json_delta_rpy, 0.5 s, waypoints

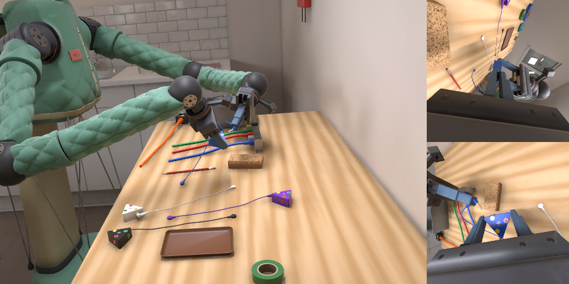R 776 -452 134, 33 52 -79, 28 -85 -45, 55. L 811 -384 151, -26 -88 -40, 8 -44 89, 7. Camera 961 -1620 524, -17 93 -32, 99 15 -8

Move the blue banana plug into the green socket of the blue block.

{"right": {"position": {"x": -5.3, "y": 0.7, "z": -0.2}, "rotation": {"roll": 1.8, "pitch": -11.0, "yaw": 9.7}, "grip": 0.41}, "left": {"position": {"x": -6.6, "y": -24.1, "z": -5.4}, "rotation": {"roll": 1.2, "pitch": 2.1, "yaw": -14.6}, "grip": 0.00}}
